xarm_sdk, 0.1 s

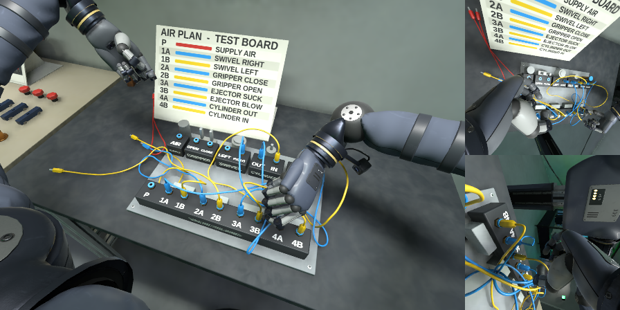R 352 76 117, -20 70 -68, -96 -27 1, 12, tips 17 28 107, 17 66 107, 6 43 72, -10 40 64, -21 39 58. L 455 400 263, -31 -87 -39, -58 -16 80, 13, tips 17 -27 107, 17 -67 107, 7 -43 74, -10 -40 66, -21 -39 60. Base. Head 26 49. Camera 121 34 524, 59 29 -75, 44 -90 0
right.set_servo_cartesian([351.8, 76.2, 117.3, 179.5, 46.8, -74.5])
right.set_gripper_position(105)
right.move_thumb(17.3, 27.8, 107.1)
right.move_index(17.5, 66.0, 107.4)
right.move_middle(6.0, 43.4, 72.4)
right.move_ring(-10.0, 39.9, 64.4)
right.move_little(-21.3, 38.8, 57.9)
left.set_servo_cartesian([454.7, 399.6, 262.8, 116.1, -27.2, -32.1])
left.set_gripper_position(115)
left.move_thumb(17.1, -26.9, 106.6)
left.move_index(17.3, -66.7, 107.5)
left.move_middle(6.6, -43.2, 74.1)
left.move_ring(-10.1, -40.1, 65.9)
left.move_little(-21.1, -39.3, 59.8)
base.move(0.0, 0.0, 0.0)
head.move(25.9, 48.8)

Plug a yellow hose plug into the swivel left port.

right.set_servo_cartesian([355.8, 65.3, 167.7, 177.4, 44.3, -81.0])
right.set_gripper_position(116)
right.move_thumb(17.3, 26.8, 106.1)
right.move_index(17.2, 66.8, 107.9)
right.move_middle(6.0, 43.4, 74.4)
right.move_ring(-10.0, 39.9, 65.3)
right.move_little(-21.3, 38.8, 59.9)
left.set_servo_cartesian([461.1, 397.6, 247.8, 113.5, -15.4, -22.6])
left.set_gripper_position(120)
left.move_thumb(16.9, -26.9, 106.6)
left.move_index(17.5, -67.0, 107.2)
left.move_middle(6.6, -43.6, 73.5)
left.move_ring(-10.2, -40.2, 66.4)
left.move_little(-20.8, -39.3, 59.9)
